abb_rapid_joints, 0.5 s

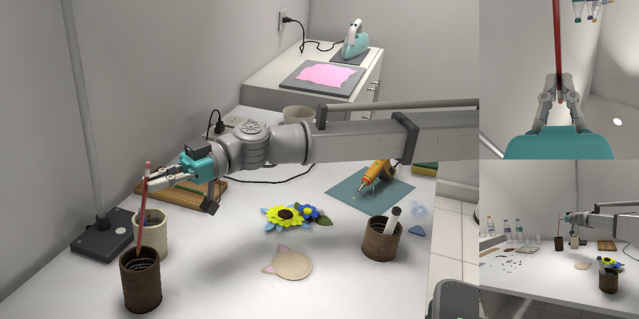R joints -33 167 167 84 -27 96, 834 606 238, 50 86 -5, -86 50 1, 6. Torso joints 488. Camera 476 1090 612, 34 -80 -49, -91 -40 2
MoveAbsJ [-32.5,166.8,166.9,83.7,-27.5,96.0], vmax, fine, tool0;
g_MoveTo 5.7;
Set_torso [487.9];

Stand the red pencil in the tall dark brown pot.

MoveAbsJ [-34.1,189.5,189.5,51.5,-31.8,124.6], vmax, fine, tool0;
g_MoveTo 0.0;
